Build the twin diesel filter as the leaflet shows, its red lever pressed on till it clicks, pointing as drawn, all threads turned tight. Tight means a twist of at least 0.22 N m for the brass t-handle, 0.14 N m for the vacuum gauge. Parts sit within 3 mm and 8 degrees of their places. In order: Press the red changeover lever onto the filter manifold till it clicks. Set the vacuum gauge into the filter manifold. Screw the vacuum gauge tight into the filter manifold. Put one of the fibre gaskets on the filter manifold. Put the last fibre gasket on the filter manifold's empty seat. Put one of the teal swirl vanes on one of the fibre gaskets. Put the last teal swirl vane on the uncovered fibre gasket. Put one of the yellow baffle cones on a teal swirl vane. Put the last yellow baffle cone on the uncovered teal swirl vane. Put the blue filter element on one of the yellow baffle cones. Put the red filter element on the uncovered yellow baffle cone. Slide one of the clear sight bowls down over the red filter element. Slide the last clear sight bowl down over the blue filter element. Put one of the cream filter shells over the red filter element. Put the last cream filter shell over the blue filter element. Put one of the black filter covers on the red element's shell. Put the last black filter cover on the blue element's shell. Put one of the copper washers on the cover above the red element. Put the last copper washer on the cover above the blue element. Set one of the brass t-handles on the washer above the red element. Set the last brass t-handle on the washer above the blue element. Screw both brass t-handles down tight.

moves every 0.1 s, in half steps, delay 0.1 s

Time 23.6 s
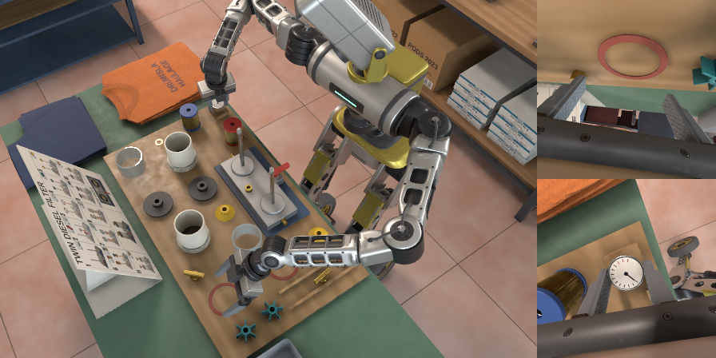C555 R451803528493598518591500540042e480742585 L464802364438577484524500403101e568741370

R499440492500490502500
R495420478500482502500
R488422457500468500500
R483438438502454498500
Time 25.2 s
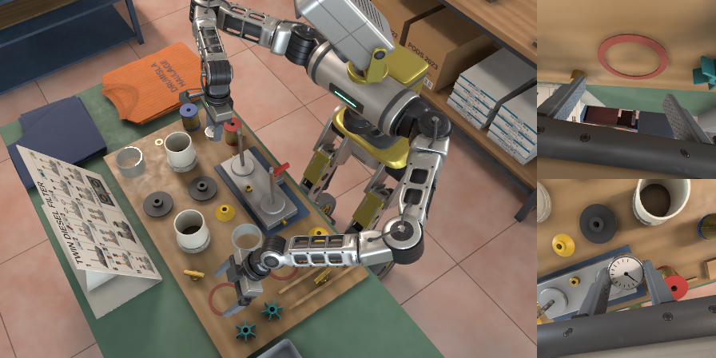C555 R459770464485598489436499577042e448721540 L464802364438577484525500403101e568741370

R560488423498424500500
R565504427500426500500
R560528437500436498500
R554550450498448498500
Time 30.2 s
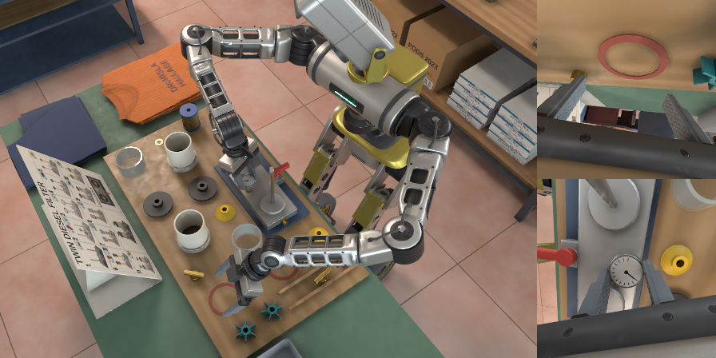C555 R479793444514598487432500427042e445728517 L464802364438577484524500403101e568741370

R500502500500512500500
hold
hold
R500502500500498500511
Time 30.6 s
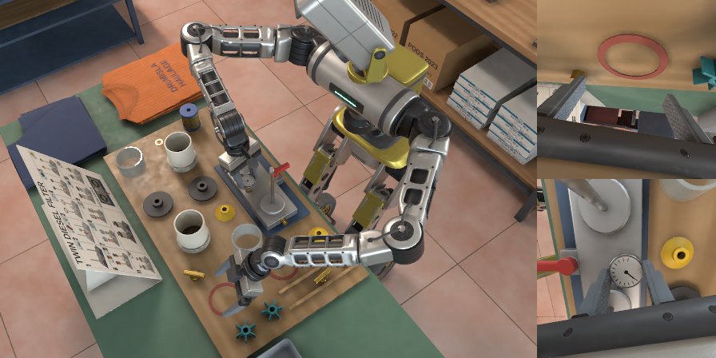C555 R479793444514598486430500428042e445728518 L464802364438577484524500403101e568741370

hold
hold
hold
R500500500500496500500
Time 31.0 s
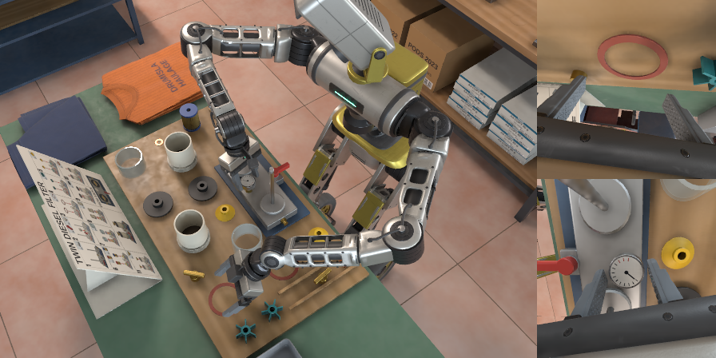C555 R479793444514598487431500428053e445728518 L464802364438577484524500403101e568741370

R500500500500478500500
R500500498500456500500
R500500498500426502500
R500502500500402502500
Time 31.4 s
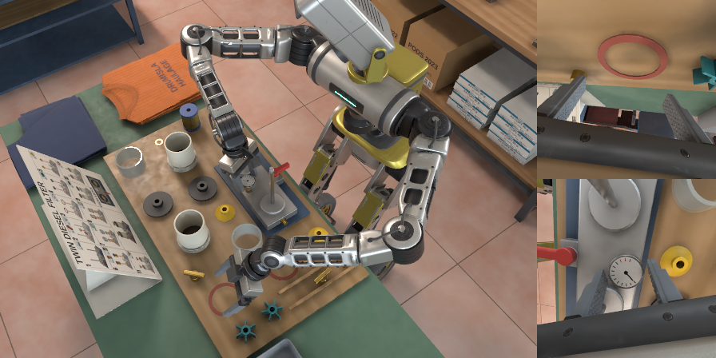C555 R479793444518598494466500406053e445729515 L464802364438577484524500403101e568741370

R500500500500392500500e503506465
R500502500500392500500
R502502500500392500500
R502502500500390500500e508498458
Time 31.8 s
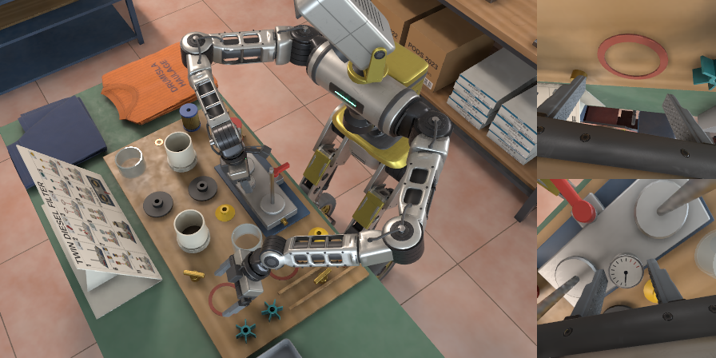C555 R479793444518598507535500406053e446731508 L464802364438577484524500403101e568741370

R500500500500390500500
R498500500500390500500
R500500500500390500500
R500502500500392502500e508496473
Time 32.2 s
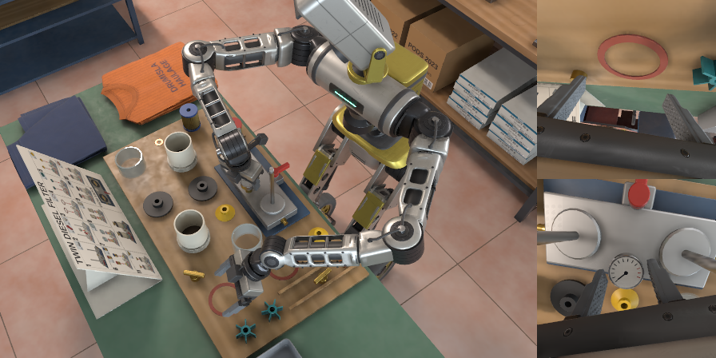C555 R479793444507598518593500462053e447731500 L464802364438577484524500403101e568741370

R500502500500392500500
R500500500500390500500
R500502502500390500500e503490494
R500502502500392500500
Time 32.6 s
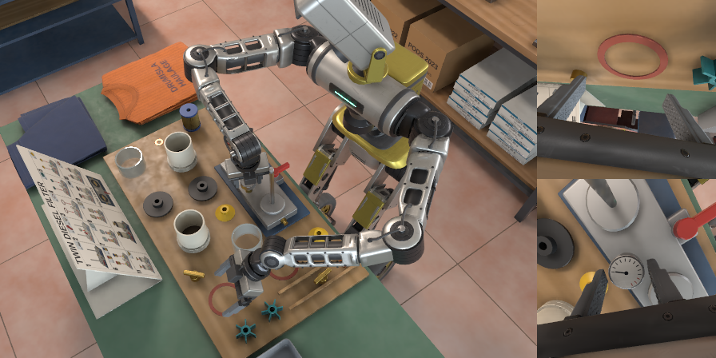C555 R479794444492598517591500542053e449730497 L464802364438577484524500403101e568741370

R500500500500392500500
R500500498500392500500
R500502500500390500500e495492519
R500502500500390500500
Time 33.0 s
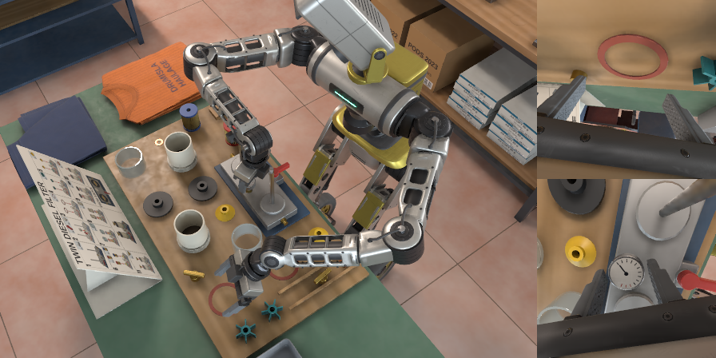C555 R479794444481598504522501598053e448729499 L464802364438577484524500403101e568741370

R500500500500392500500
R500500500500392500500
R500500500500392500500e491498540
R500502500500390500500
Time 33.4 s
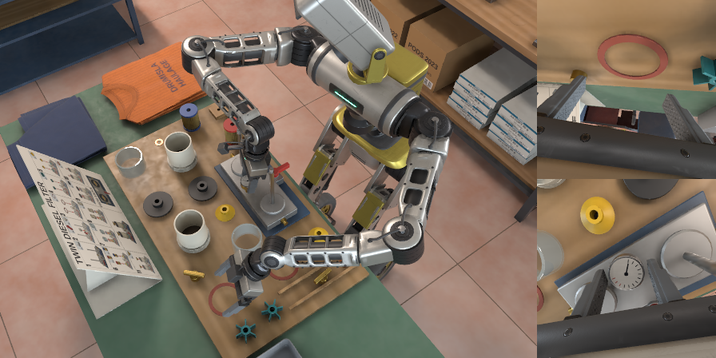C555 R479794444484598489445500583053e446729506 L464802364438577484524500403101e568742370

R500502500500390500500
R500502500500392500500
R500500500500392500500e497498535
R500500502500394500500
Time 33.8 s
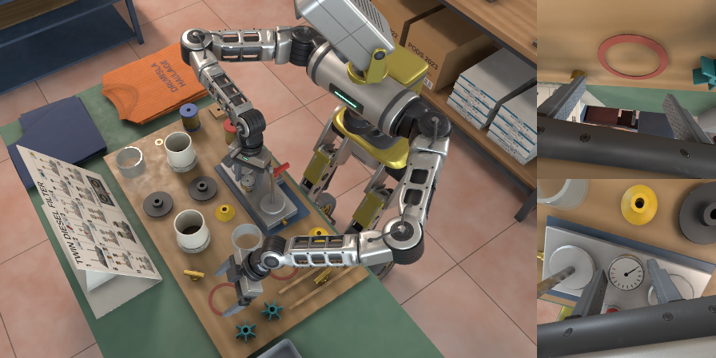C555 R479794444497598481402500517053e445729515 L464802364438577484524500403101e568741370

R500500500500414502500
R500500500500438500481
R500500500500468500500
R500500500500490500500
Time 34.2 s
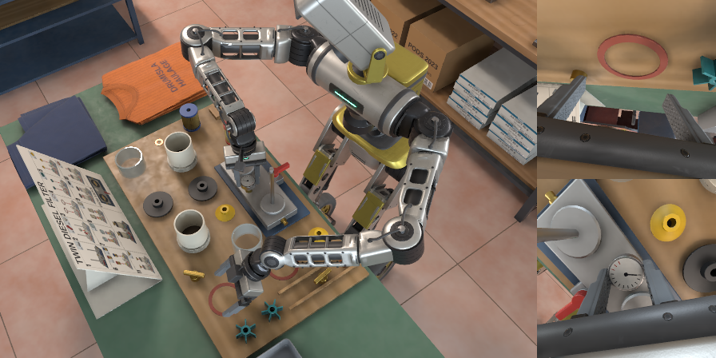C555 R479794444504598481402500479043e444730518 L464802364438577484524500403101e568741370

hold
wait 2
R500500500500504500500
R500500500500522500500
R500500500500544500500
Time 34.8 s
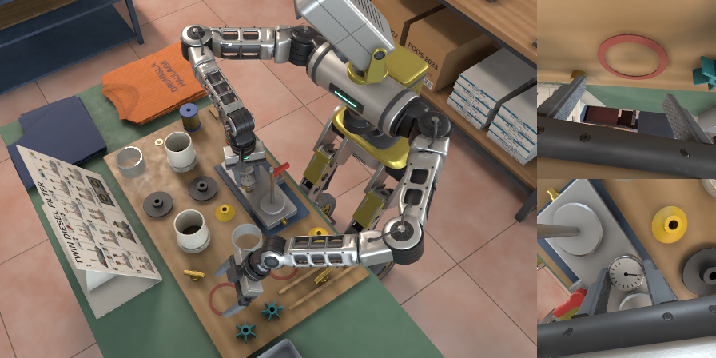C555 R479794444503598481402500482042e444730518 L464802364438577484524500403101e568741370

R500500500500574500500
R500500500500596500500e504490471
R500500500500606500500
R500500500500610500500
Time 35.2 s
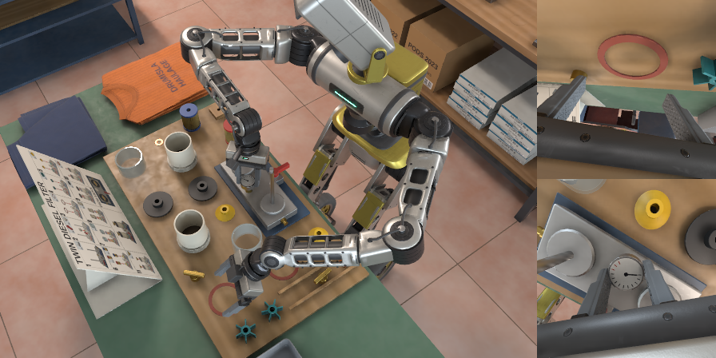C555 R479794444490598483413500549042e445729513 L464802364438577484524500403101e568741370

R500500500500610500500
R500500500500610500500e508496456
R500500500500610500500
R500500500500610500500
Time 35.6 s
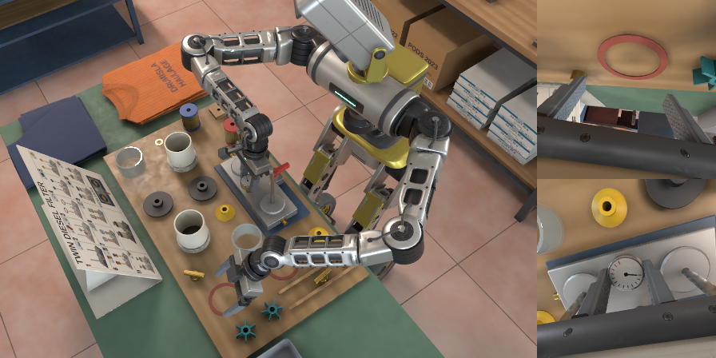C555 R479794444481598495476500597042e447729503 L464802364438577484524500403101e568741370

R500500500500610500500e510500466
R500500500500610500500
R500500500500608500500
R500500500500608500500
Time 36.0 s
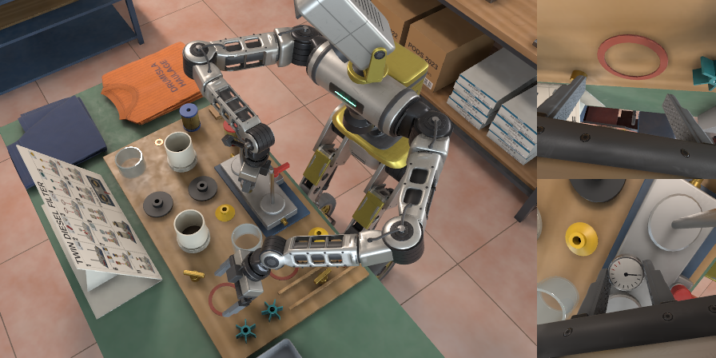C555 R479794444483598509546500589042e448730498 L464802364438577484524500403101e568741370

R500500500500610500500e503504492
R500500500500610500500
R500500500500608500500
R500500500498608500500e496502513
